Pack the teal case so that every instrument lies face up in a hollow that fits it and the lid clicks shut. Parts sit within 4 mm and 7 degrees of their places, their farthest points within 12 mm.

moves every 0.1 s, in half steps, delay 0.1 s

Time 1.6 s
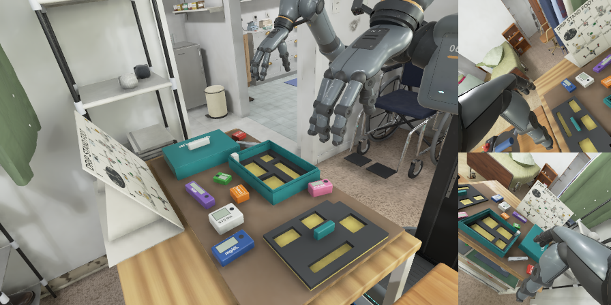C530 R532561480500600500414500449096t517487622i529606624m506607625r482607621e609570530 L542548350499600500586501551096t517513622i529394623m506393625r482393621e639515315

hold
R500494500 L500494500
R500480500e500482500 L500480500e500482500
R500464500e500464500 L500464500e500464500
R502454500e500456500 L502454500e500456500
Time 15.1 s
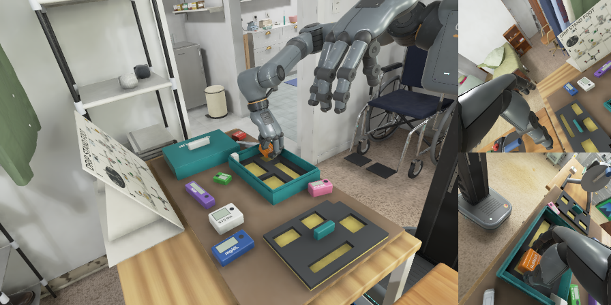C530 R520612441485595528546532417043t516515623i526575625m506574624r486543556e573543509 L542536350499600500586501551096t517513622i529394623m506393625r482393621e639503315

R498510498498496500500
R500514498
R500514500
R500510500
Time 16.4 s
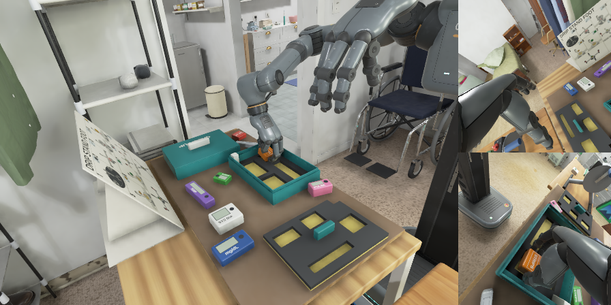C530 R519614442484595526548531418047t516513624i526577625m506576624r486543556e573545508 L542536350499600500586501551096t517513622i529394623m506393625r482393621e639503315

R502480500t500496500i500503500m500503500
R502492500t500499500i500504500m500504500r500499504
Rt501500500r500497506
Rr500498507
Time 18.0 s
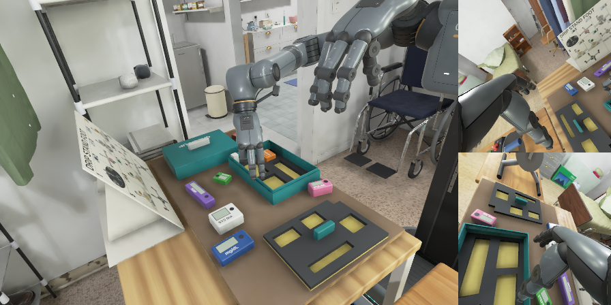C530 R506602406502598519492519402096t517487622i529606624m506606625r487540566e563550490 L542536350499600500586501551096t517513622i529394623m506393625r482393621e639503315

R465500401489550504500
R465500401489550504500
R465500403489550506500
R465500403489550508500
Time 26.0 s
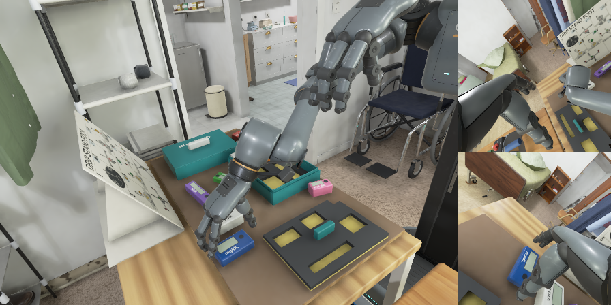C530 R488615353500600501416500446096t517489623i529603624m506604625r487540566e564560438 L542536350499600500586501551096t517513622i529394623m506393625r482393621e639503315

R502530500
R500520500
R500510502
hold
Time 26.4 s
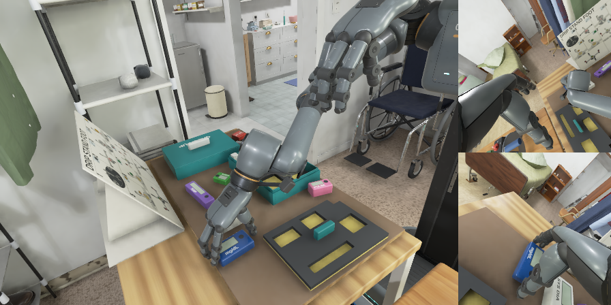C530 R488621354500600501416501446096t517491623i529603625m506603625r487540566e565562437 L542536350499600500586501551096t517513622i529394623m506393625r482393621e639503315

hold
hold
Rt500507501i499495500m500495500
hold
Rt500506500i500496500m500495500
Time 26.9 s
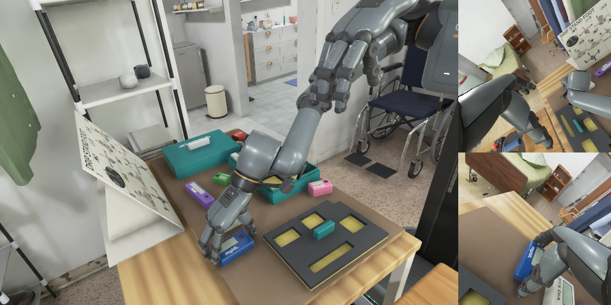C530 R488621354500600501416500446090t517494624i528599625m506601625r487540566e565562437 L542536350499600500586501551096t517513622i529394623m506393625r482393621e639503315

Rt500499500i500501500m500495500
Rt500501500i500499500m500499500
Rt500507501i500496500m500498500
Rt500515502i499493501m500496500r500500497
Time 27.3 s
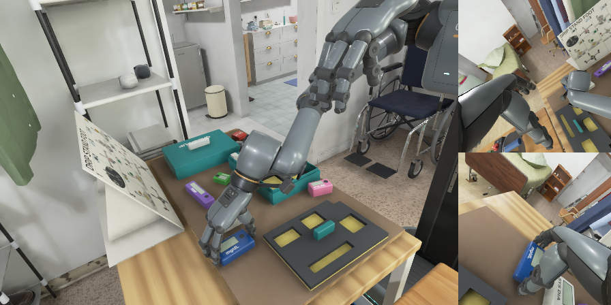C530 R488621354500600501416500446086t517496624i528598625m506598625r487540566e565562437 L542536350499600500586501551096t517513622i529394623m506393625r482393621e639503315

Rt500518502i499491501m500493500
Rr500500497
Rt501516501i499490501m500491500r500500497
R500490500r500500497e495492503
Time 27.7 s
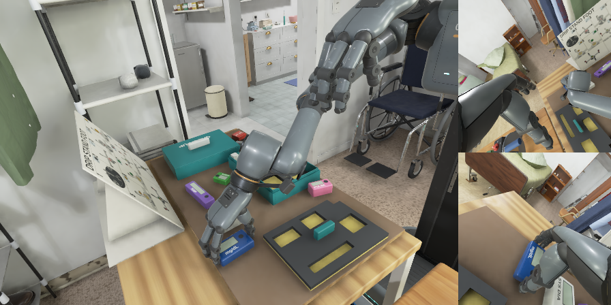C530 R488621354500600501416500446083t516498624i528597625m506598624r487540563e565562437 L542536350499600500586501551096t517513622i529394623m506393625r482393621e639503315

R500474500r500500497e489484506
R500456500t502517501r500500497
R502444502
R506442515500492498500r500501497
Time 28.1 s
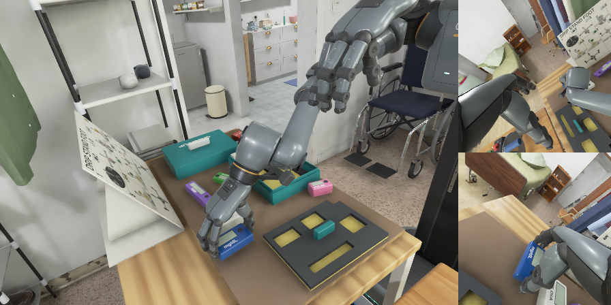C530 R488612354500600501416500446083t517498624i528597624m506597624r487541559e563558439 L542536350499600500586501551096t517513622i529394623m506393625r482393621e639503315

R510446538500478498500
R516460565500464500500
R521478584502452500500r500501499
R524492595502446498500
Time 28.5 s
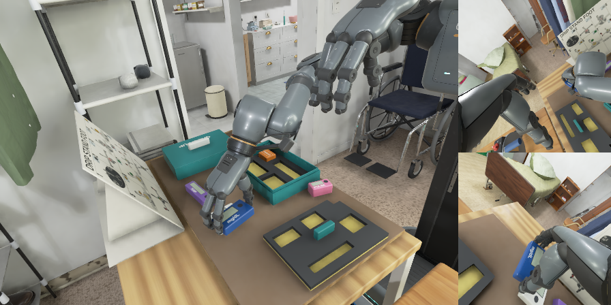C530 R491604363500600501428500431083t517498624i528597624m506597624r487541557e559557452 L542536350499600500586500551096t517513622i529394623m506393625r482393621e639503315

R525496597500444498500
R525498597500442498500
R525500597500442498500
R525500597500442498500
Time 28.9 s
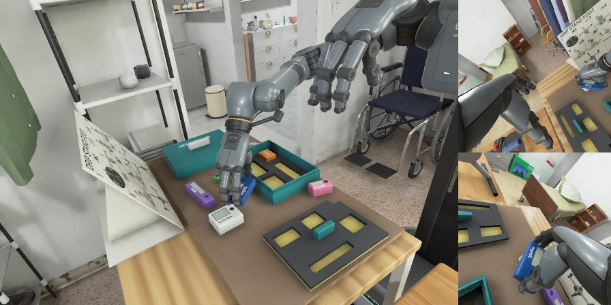C530 R496603387499600501467501406083t517498624i528597624m506597624r486542557e560555478 L542536350499600500586501551096t517513622i529394623m506393625r482393621e639503315

R525500599500442498500
R525500599500444498500
R525500599500444498500
R523500597500444498500
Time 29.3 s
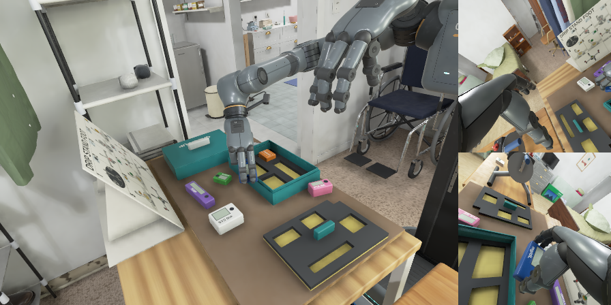C530 R501603405499600501504501400083t517498624i528597624m506597624r486542557e563553488 L542536350499600500586501551096t517513622i529394623m506393625r482393621e639503315

R522502594503444496500
R519512584503450496500e505488517
R517528570500460498500
R511536548500472498500
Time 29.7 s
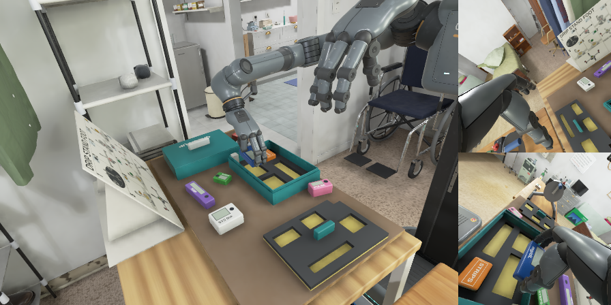C530 R506605424499600501541501409083t517498624i528597624m506597624r486542557e565551494 L542536350499600500586501551096t517513622i529394623m506393625r482393621e639503315

R505536521
R501526504
hold
R500502500
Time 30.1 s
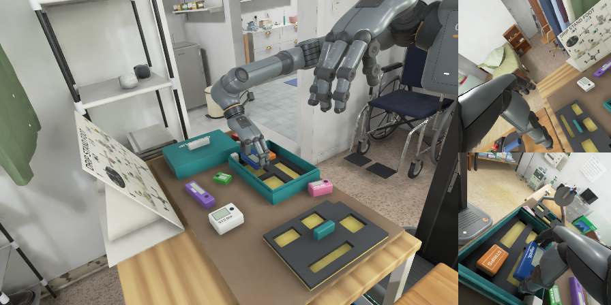C530 R507611428500600501549501413083t517498624i528597624m506597624r486542557e565553494 L542536350499600500586501551096t517513622i529394623m506393625r482393621e639503315

hold
hold
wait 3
R500502502500500502500
R500504502498502502500
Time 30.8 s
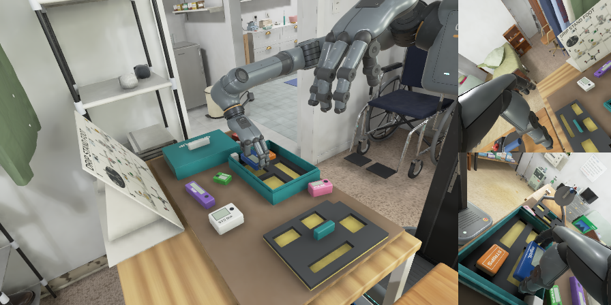C530 R507611428500600501549501413083t517498624i528597624m506597624r486542557e565553494 L542536350499600500586501551096t517513622i529394623m506393625r482393621e639503315

R500510502498502502500
R498514502498500502500
R498516500
R500516500
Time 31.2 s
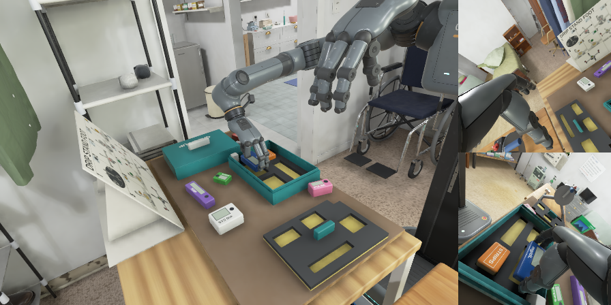C530 R506614429499600499549500413083t517498624i528597624m506597624r486542557e566555494 L542536350499600500586501551096t517513622i529394623m506393625r482393621e639503315

R502518498
R502516498
R500508500
R500502502
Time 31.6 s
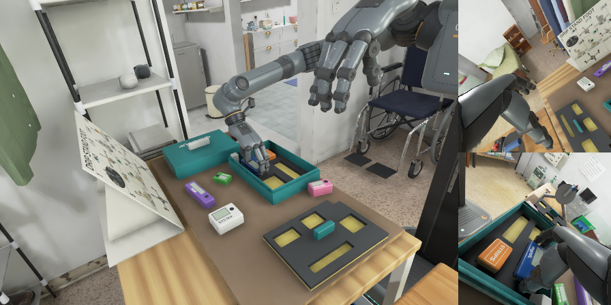C530 R506618429499600500549500413083t517498624i528597624m506597624r486542557e566556494 L542536350499600500586501551096t517513622i529394623m506393625r482393621e639503315

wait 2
R500500500t501512501i500493501m500494500
Rt500504500i500498500m500498500
Rt500499500i500501500m500501500
R500498500t500499500i500501500
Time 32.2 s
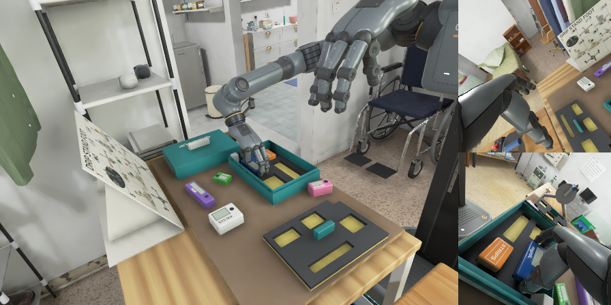C530 R506618429499600499549500413084t517497623i528597624m506598624r486542557e566556494 L542536350499600500586501551096t517513622i529394623m506393625r482393621e639503315

R500490500t500499500i500502500m500502500
R502480500t500498500i500502500m500503500
R502476500t500497500i500503500m500504500
R502478500m500502500r500499502
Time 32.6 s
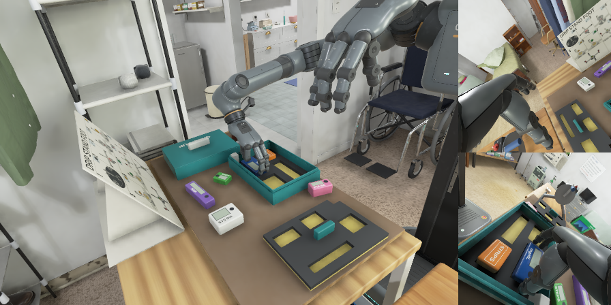C530 R506615429499600500548500413091t516494623i529601624m506601624r486542557e566555494 L542536350499600500586501551096t517513622i529394623m506393625r482393621e639503315

R500486498r500499505
Rr500499505
Rr500499505
Rr500499504
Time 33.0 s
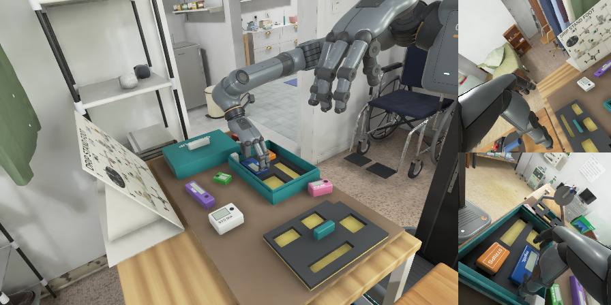C530 R506613429499600500549500413093t516492623i529602624m506602624r487541561e566554495 L542536350499600500586501551096t517513622i529394623m506393625r482393621e639503315

R500496500t500504500i500495500m500497500r500499505
R498484500500504500500t500510500i499490500m500491500
R491470494500510500500t500513500i499487500m500488500r500500502
R476468486500524500500t500512500i499487500m500488500
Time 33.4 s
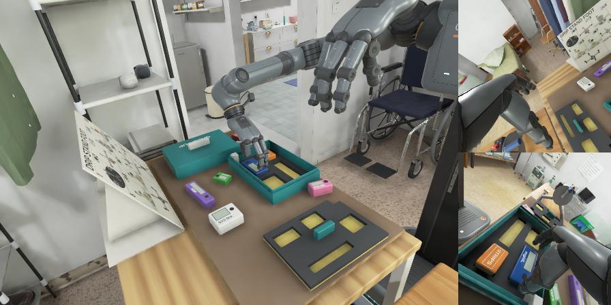C530 R506611428499600500547500412080t517499623i528594624m506596624r487540566e566554495 L542536350499600500586501551096t517513622i529394623m506393625r482393621e639503315

R459472475500538500500t500511500i499493500m500488500
R450482470500548500500i499494500m500495500e492488489
R446490467500554500500t500505500i500496500m500495500
R444496467500556500500i500498500m500499500
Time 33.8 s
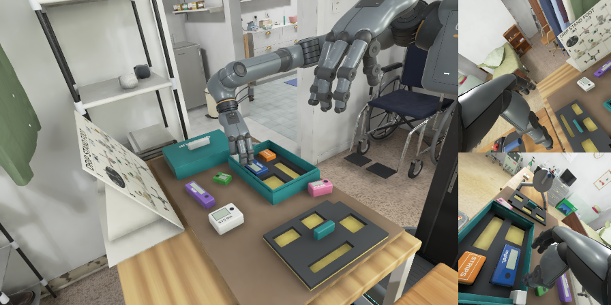C530 R495605422499600500513501401056t517511623i527583624m506584624r487540567e564551492 L542536350499600500586501551096t517513622i529394623m506393625r482393621e639503315

R443500465498556500500t500507500i500497500m500496500r500500499
R443500465498558502500t501500500i500499500m500499500r500501500
R441500464500558502500t500505500i500496500m500496500r500500499
R443500465500556500500t500497500i500500501m500499500r500500501
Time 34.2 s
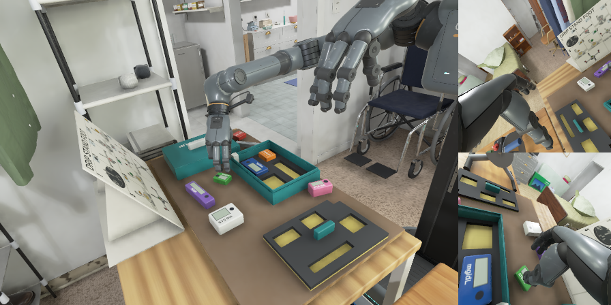C530 R484605416500600500475500403050t517515624i527581624m506582625r487540566e562552488 L542536350499600500586501551096t517513622i529394623m506393625r482393621e639503315

R443500465500556502500
R444504467500556502500i500501500m500501500
R446508467500552502500
R452514470500548502500
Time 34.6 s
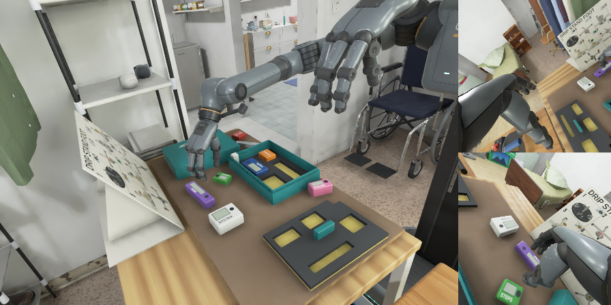C530 R472606408501600500438501421052t517513624i527581625m506581625r487540567e560552480 L542536350499600500586501551096t517513622i529394623m506393625r482393621e639503315

R457520475500542502500
R472526483500528502500
R485528492500514502500
R494520499
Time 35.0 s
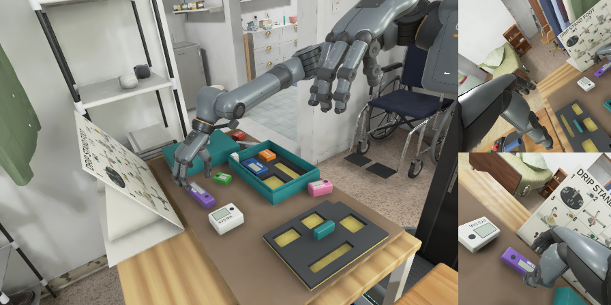C530 R464611404500600500420500440052t517512624i527581625m506581625r487540567e558555467 L542536350499600500586501551096t517513622i529394623m506393625r482393621e639503315

hold
hold
hold
hold
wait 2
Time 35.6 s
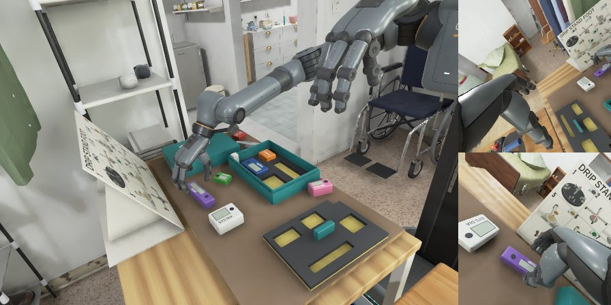C530 R464612404500600500420500441052t517512624i527581625m506581625r487540567e558555467 L542536350499600500586501551096t517513622i529394623m506393625r482393621e639503315

R502510498500502498500t500505500i500495500m500495500
R502520498
R502526498502500500500t500505500i500495500m500495500
R502530498502500500500t500504500i500495500m500495500
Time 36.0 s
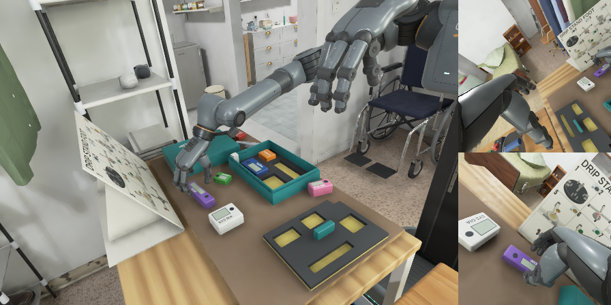C530 R464615404500600500419501441044t517516624i526577625m506577625r487540567e558556466 L542536350499600500586501551096t517513622i529394623m506393625r482393621e639503315

R502526498t500504500i500495500m500495500
R500518500t500504500i500495500m500495500
R500510502t500504500i500495500m500495500
Rt500504500i500495500m500495500
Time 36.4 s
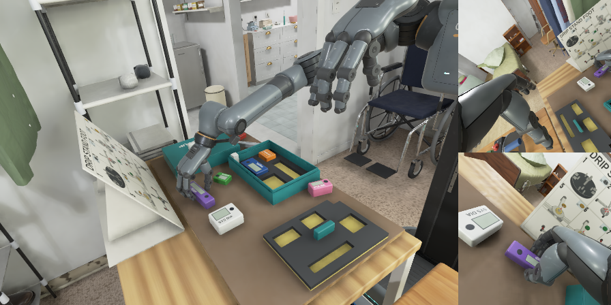C530 R464620404500600501419501441034t517521624i526571625m506571625r487540567e559558464 L542536350499600500586501551096t517513622i529394623m506393625r482393621e639503315

Rt500504500i500495500m500495500
Rt500499500i500498500m500498500
Rt500506499i500498499m500498499r500500499
Rt501512497i500496498m500496498r500500497
R500498500t501518496i500494498m500494497
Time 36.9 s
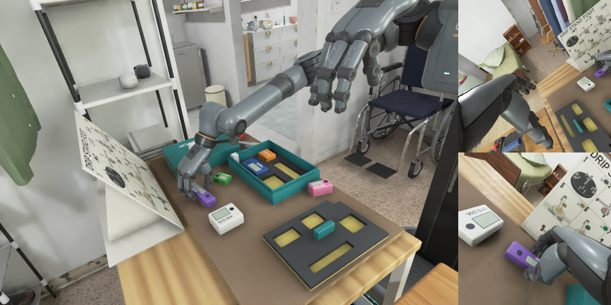C530 R464620404500600501419501441030t517521624i525567625m506568625r487540567e559558464 L542536350499600500586501551096t517513622i529394623m506393625r482393621e639503315

R502482498t501516497i499493499r500500497
R504462499t501515497i499492499m500493498r500500497e495482519
R517446505m500492498r500500497e493476541
R535440510502502498500i499492498r500500497
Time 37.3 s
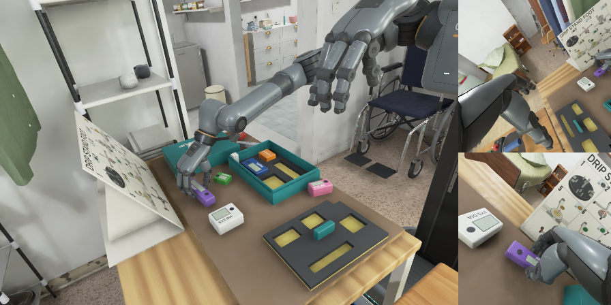C530 R465616403500600501419501441027t516524623i525568625m506568624r487540563e559557466 L542536350499600500586500551096t517513622i529394623m506393625r482393621e639503315

R560450516503504496500r500500497
R578464520503504494500
R591478524503504492500r500501497
R600488524503506492500
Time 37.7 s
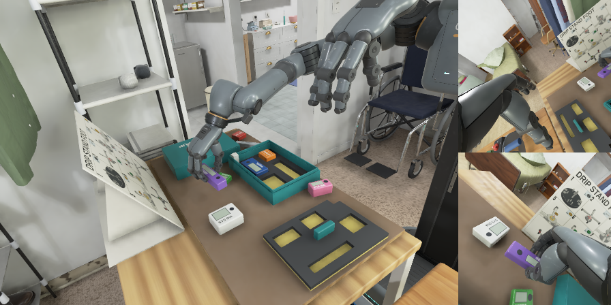C530 R476606406502600503418503443027t516524623i525567625m506568625r487540559e560553482 L542536350499600500586500551096t517513622i529394623m506393625r482393621e639503315

R605496527505506493500
R607500527505506493500t502515496r500501499
R609502527503504492500
R607502527503504492500e531468558
